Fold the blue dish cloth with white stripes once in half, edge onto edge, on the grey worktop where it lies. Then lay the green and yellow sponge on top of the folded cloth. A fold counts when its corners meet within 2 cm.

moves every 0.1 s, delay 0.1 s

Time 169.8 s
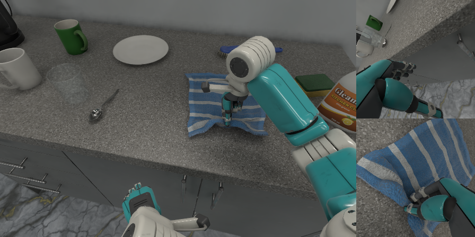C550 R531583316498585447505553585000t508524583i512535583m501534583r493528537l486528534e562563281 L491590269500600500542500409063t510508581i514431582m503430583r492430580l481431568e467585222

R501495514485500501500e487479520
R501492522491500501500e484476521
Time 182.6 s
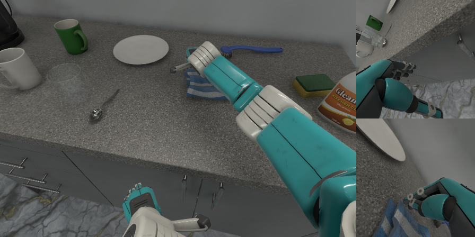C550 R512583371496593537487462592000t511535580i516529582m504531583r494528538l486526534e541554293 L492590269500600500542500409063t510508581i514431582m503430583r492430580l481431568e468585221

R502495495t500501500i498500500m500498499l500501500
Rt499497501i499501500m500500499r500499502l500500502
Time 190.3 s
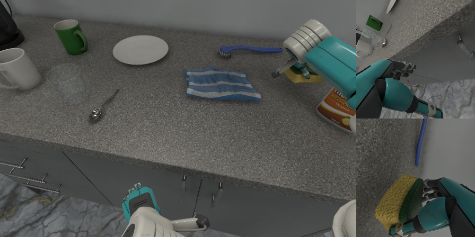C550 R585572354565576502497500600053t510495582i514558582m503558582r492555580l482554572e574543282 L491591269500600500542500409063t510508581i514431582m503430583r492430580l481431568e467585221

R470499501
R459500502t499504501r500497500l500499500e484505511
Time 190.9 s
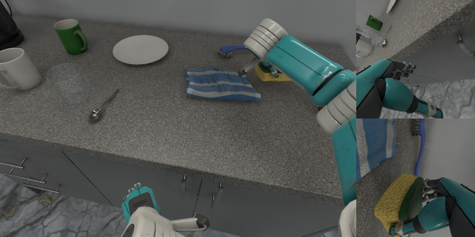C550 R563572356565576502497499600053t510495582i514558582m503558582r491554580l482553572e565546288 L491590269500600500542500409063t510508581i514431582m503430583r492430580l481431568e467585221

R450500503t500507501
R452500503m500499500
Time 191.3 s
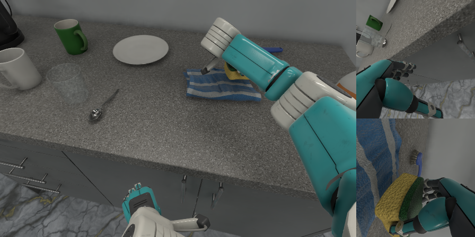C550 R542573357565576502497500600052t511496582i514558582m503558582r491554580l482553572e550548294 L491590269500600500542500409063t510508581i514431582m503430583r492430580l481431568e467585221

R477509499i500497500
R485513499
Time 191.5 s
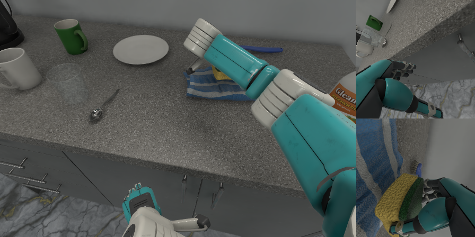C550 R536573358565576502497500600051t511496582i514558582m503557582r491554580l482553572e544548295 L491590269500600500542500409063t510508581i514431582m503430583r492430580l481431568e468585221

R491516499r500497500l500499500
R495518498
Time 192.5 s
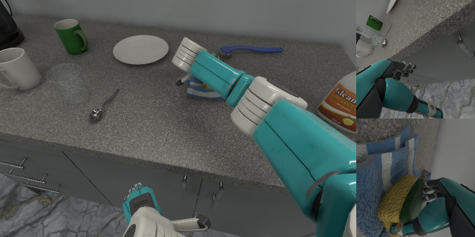C550 R530583358565576502497499600051t511496582i514558582m503557582r491554581l482552572e537551294 L492590269500600500542500409063t510508581i514431582m503430583r492430580l481431568e468585221

R501498497
hold
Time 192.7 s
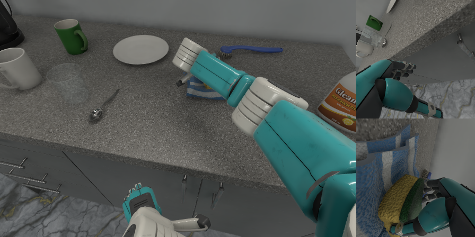C550 R530583358565576502497500600051t511496582i514558582m503557582r491554581l482552572e538551294 L492590269500600500542500409063t510508581i514431582m503430583r492430580l481431568e468585221

hold
Rt499503500
Rt499500500i500501500m500503500r500502500l500504499
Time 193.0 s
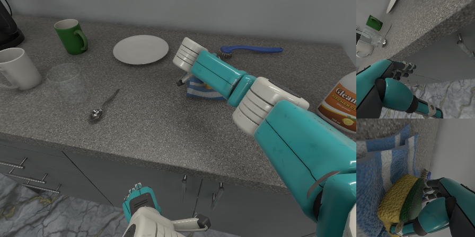C550 R530583358565576502497500600051t511496582i514558582m503557582r491554581l482552572e538551294 L492590269500600500542500409063t510508581i514431582m503430583r492430580l481431568e468585221

Rt499494499i500510499m500512499r500513499l500512497
Rt499490497i500516497m500518497r501519497l500517495
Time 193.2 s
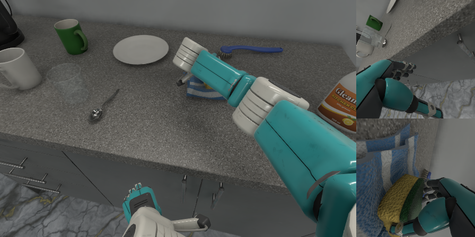C550 R530583358565576502497500600054t511495581i514560582m503559582r491556581l482554572e538551294 L492590269500600500542500409063t510508581i514431582m503430583r492430580l481431568e468585221

Rt499491496i500515495m500516496r501516497l500518492
Ri500509496m500509497r501513496
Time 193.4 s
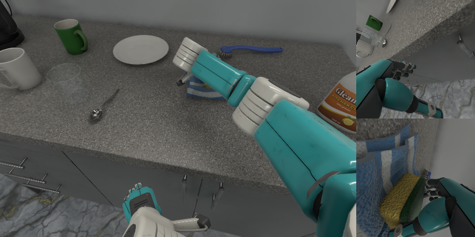C550 R530583358565576502497500600063t510489580i514571581m503571581r492569579l481567569e538551294 L492590269500600500542500409063t510508581i514431582m503430583r492430580l481431568e468585221

Ri500504498r500506498
Ri500501500l500502498
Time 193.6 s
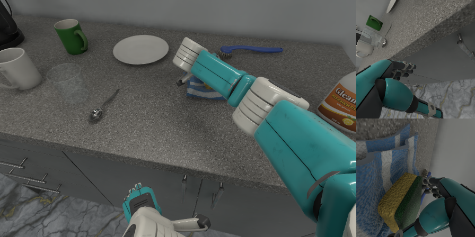C550 R530583358565576502497500600063t510486578i514575578m503576579r492575578l482573565e538551294 L492590269500600500542500409063t510508581i514431582m503430583r492430580l481431568e468585221

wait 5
R500498498
hold
R497490497
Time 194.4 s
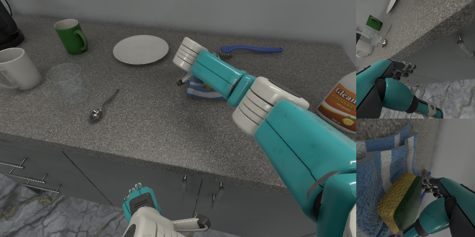C550 R530583358565576502497500600063t510485577i514577578m503577579r492577577l482574564e538551294 L492590269500600500542500409063t510508581i514431582m503430583r492430580l481431568e468585221

R493480497
R491473495
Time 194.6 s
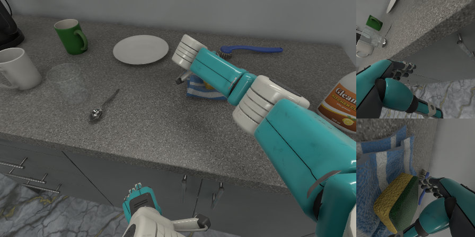C550 R529580358565576502497499600063t510485577i514577578m503577579r492577577l482574564e538550294 L491590269500600500542500409063t510508581i514431582m503430583r492430580l481431568e468585221

R489470492
R488468485
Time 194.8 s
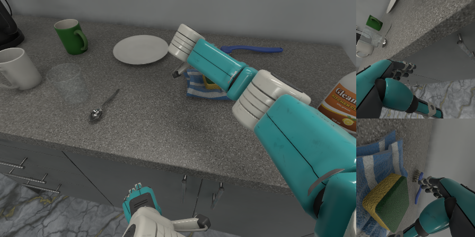C550 R527574357565576502497499600063t510485577i514577578m503577579r492577577l482574564e537548295 L491590269500600500542500409063t510508581i514431582m503430583r492430580l481431568e468585221

R487468477e505491503
R489472476
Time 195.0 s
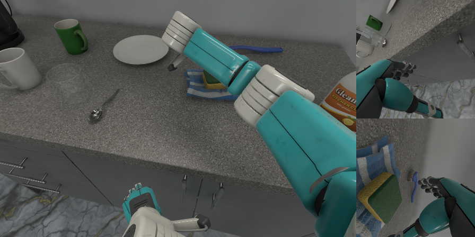C550 R524568354564576502497499600063t510485577i514577578m503577579r492577577l482574564e538547296 L492590269500600500542500409063t510508581i514431582m503430583r492430580l481431568e468585221

R492479480
R495488488
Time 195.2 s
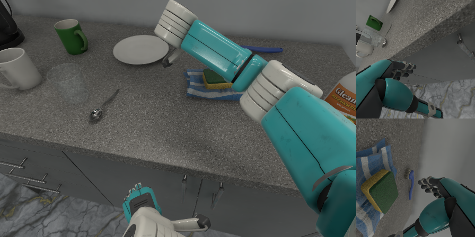C550 R522562349564576503497499600063t510485577i514576578m503577579r492577577l482574564e540545296 L492590269500600500542500409063t510508581i514431582m503430583r492430580l481431568e468585221

R498495494
hold
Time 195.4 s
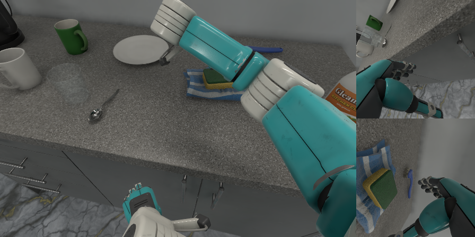C550 R521560348565576502497499600063t510485577i514577578m503577579r492577577l482574564e540545296 L492590269500600500542500409063t510508581i514431582m503430583r492430580l481431568e468585221

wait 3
R499500499
hold
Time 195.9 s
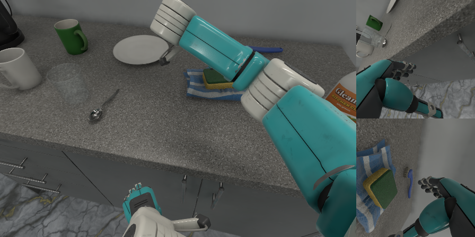C550 R522560348565576502497499600063t510485577i514577578m503577579r492577577l482574564e540545296 L492590269500600500542500409063t510508581i514431582m503430583r492430580l481431568e468585221

hold
hold
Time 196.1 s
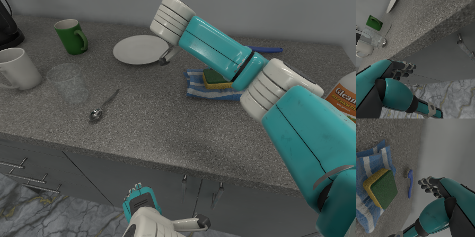C550 R521560348565576502497500600063t510485577i514577578m503577579r492577577l482574564e540545296 L492590269500600500542500409063t510508581i514431582m503430583r492430580l481431568e468585221

hold
hold
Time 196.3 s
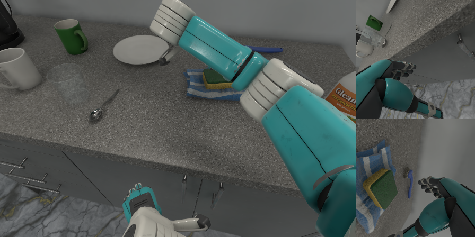C550 R521560348565576502497499600063t510485577i514577578m503577579r492577577l482574564e540545296 L492590269500600500542500409063t510508581i514431582m503430583r492430580l481431568e468585221

hold
hold
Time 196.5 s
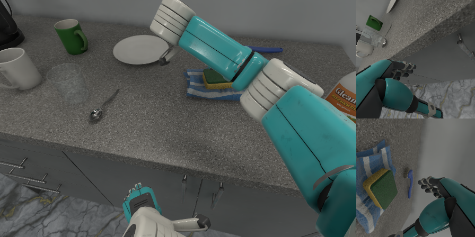C550 R521560348565576502497499600063t510485577i514577578m503577579r492577577l482574564e540545296 L492590269500600500542500409063t510508581i514431582m503430583r492430580l481431568e468585221

hold
hold
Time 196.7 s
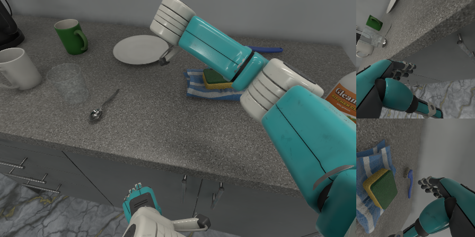C550 R521560348565576502497499600063t510485577i514577578m503577579r492577577l482574564e540545296 L492590269500600500542500409063t510508581i514431582m503430583r492430580l481431568e468585221

done
